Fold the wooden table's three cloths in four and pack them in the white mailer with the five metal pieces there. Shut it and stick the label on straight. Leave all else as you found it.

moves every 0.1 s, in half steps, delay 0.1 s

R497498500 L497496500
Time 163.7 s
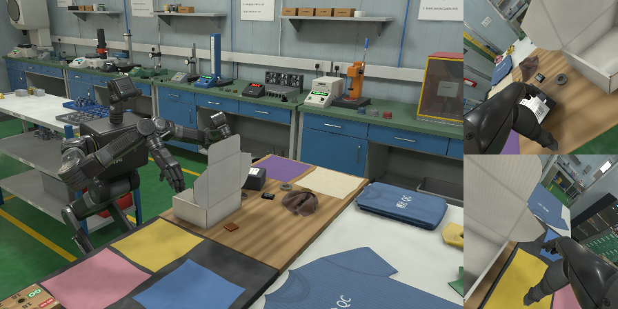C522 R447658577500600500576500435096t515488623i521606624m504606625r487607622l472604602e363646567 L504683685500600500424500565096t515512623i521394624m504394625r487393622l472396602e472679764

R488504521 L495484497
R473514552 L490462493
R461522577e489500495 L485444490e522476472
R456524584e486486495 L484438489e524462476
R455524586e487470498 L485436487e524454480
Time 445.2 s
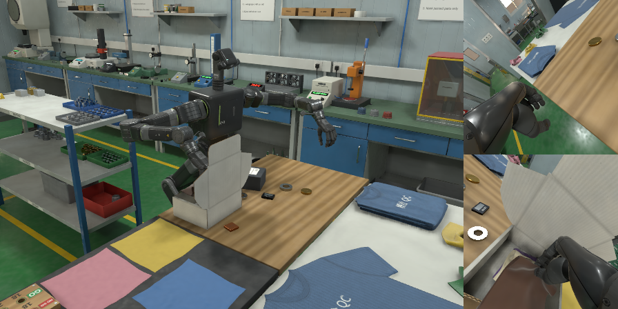C522 R478677619505600497580494440000t513537625i520550625m505552626r487547622l472549609e388637673 L630681752504600492450509586030t515476625i521431625m504431625r487430622l472428609e593643851

R533528477494500491500
R529530479494500491500
R524534483495500494500
R521536488495500494500
R514540490495500494500
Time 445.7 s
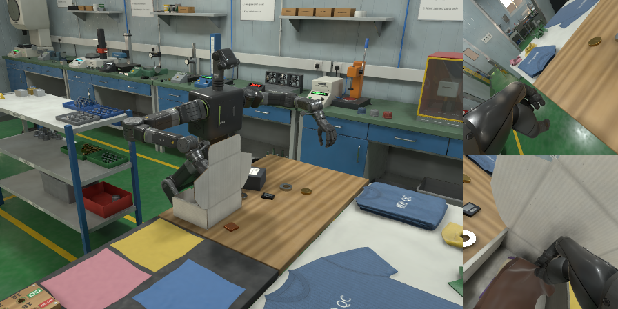C522 R485685614510599493580487441000t513537625i520550625m505552626r487547622l472549609e392634668 L630681752504600492450509586030t515476625i521431625m504431625r487430622l472428609e593643851

R509536494496500495500
R506528499
R503514500
hold
R500500500498500499500
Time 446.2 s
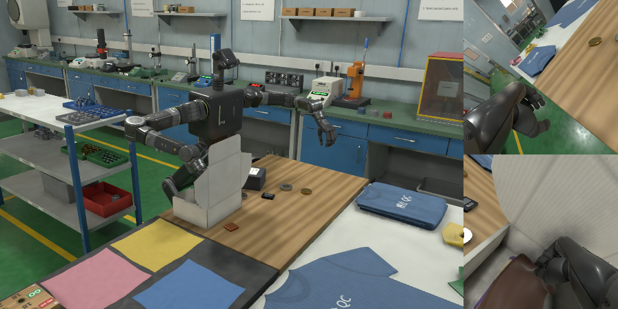C522 R488692612513599491579484441000t513537625i520550625m505552626r487547622l472549609e394634666 L630681752504600492450509586030t515476625i521431625m504431625r487430622l472428609e593643851

hold
hold
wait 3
R500506500502500501500
R499516502502502504500
R499522502504502505500
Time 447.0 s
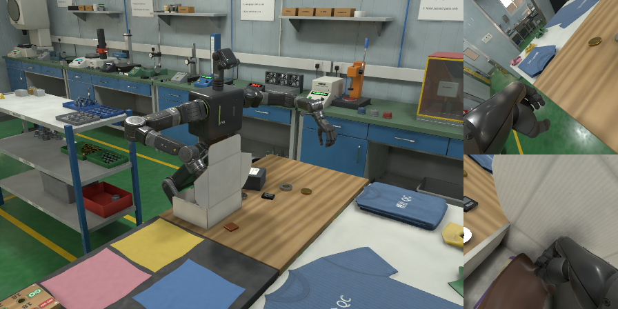C522 R488693612514599490579483441000t513537625i520550625m505552626r487547622l472549609e394634666 L630681752504600492450509586030t515476625i521431625m504431625r487430622l472428609e593643851

R499522502504500505500
R499522502502500504500
R499522502502500504500
R499514502
hold
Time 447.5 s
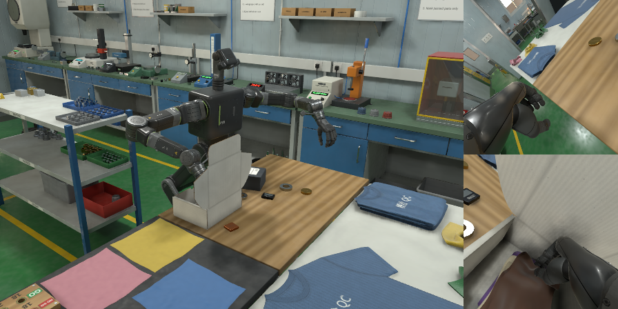C522 R487699612510599493579488440000t513537625i520550625m505552626r487547622l472549609e396633665 L630681752504600492450509586030t515476625i521431625m504431625r487430622l472428609e593643851

hold
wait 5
Rt505528488i499486494m500492496r500502500l500502500
R499500502t504514494i500498498m499501498r500508500l499507500
Rt503496498i501512501m499512499r500516500l499518501
Rt503490499i502511499m499513499r500517500l500519500
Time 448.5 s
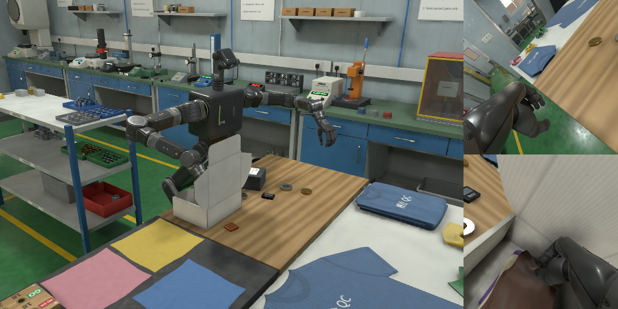C522 R487699612510599493579488440000t512538624i519552626m504553626r487551622l472553609e396633664 L630681752504600492450509586030t515476625i521431625m504431625r487430622l472428609e593643851

R499498502t502487500i501516499m500513499l501511500
Rt500490501i501510499m500506500r500506500l501505499
Rt500496501i500505501
Rt500500501i500500501m500501501
hold
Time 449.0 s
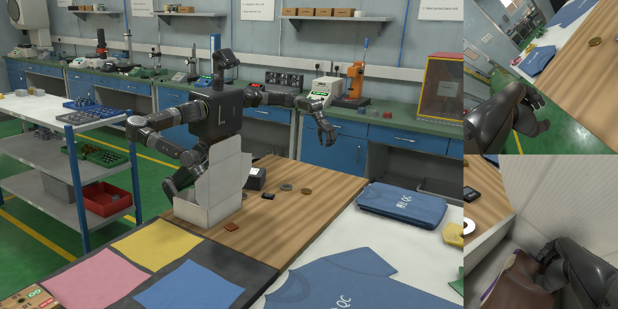C522 R487699613510599493579488440025t515527624i521568625m504567625r487566622l472569609e396633665 L630681752504600492450509586030t515476625i521431625m504431625r487430622l472428609e593643851

hold
R499498502
hold
R498500503
hold
Rm500499500
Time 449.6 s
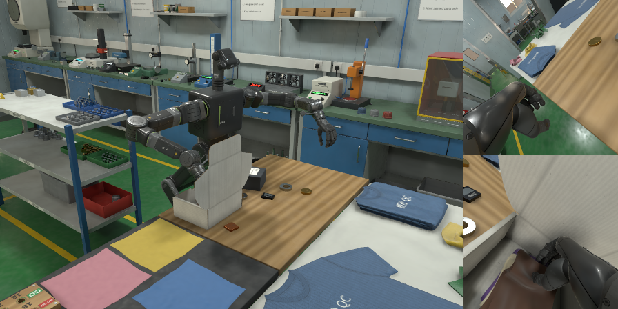C522 R487699613510599493579488440024t515528625i521567626m504567625r487567622l472569609e396633665 L630681752504600492450509586030t515476625i521431625m504431625r487430622l472428609e593643851

R499498502
hold
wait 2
R499486502
R496472502500500503500
R495456504502498504500
